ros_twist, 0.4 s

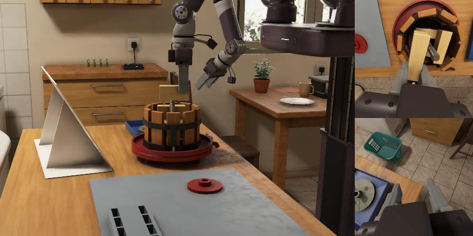R 248 -457 163, 40 -56 -73, -82 -58 0, 54. L 446 2 232, 0 1 -100, -21 -98 -1, 25. Base. Camera 782 1371 465, -22 -95 -23, -97 23 1

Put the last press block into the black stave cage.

right_twist: {linear: {x: 0.000, y: 0.000, z: 0.000}, angular: {x: 0.00, y: 0.00, z: 0.00}}
right_gripper: {position: 0.054}
left_twist: {linear: {x: 0.007, y: -0.019, z: -0.146}, angular: {x: 0.00, y: -0.01, z: 0.08}}
left_gripper: {position: 0.000}
cmd_vel: {linear: {x: 0.000, y: 0.000}, angular: {z: 0.000}}
